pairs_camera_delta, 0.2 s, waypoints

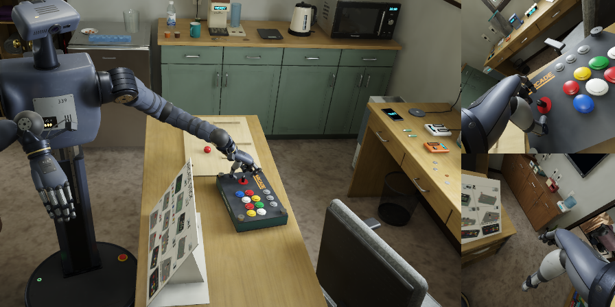R -451 132 1151, -7 83 55, 63 46 -62, 96, tips 15 -12 123, 21 106 124, 4 106 125, -13 107 122, -28 104 102. L 53 99 1768, -4 84 54, -96 11 -25, 38, tips 15 -11 115, 15 -83 115, 6 -44 74, -10 -41 65, -22 -39 59. Base. Camera 1130, 7 -83 -55

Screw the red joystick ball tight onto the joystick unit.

R: thumb thumb_x=+0 thumb_y=+0 thumb_z=+0 | L: position x=+2 y=-22 z=-15 rotation rx=+0.4 ry=-0.5 rz=+0.9 grip=+1 thumb thumb_x=+0 thumb_y=+1 thumb_z=+1 index index_x=+0 index_y=-1 index_z=+1 middle middle_x=+0 middle_y=+0 middle_z=+0 ring ring_x=+0 ring_y=+1 ring_z=+0 little little_x=+0 little_y=+0 little_z=-1 | base forward=+0 left=+0 turn_left=+0.0
